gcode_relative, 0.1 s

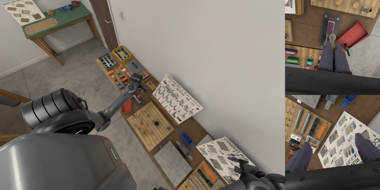R 510 -392 389, 0 0 -100, 74 67 0, 94. L 379 363 293, 0 0 -100, -100 -2 0, 8. Base. Camera 195 48 1054, 24 33 -91, 81 -59 0

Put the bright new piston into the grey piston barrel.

T2 G91 G1 X0.5 Y20.9 Z13.6 A0.0 B0.0 C0.0 S0.3
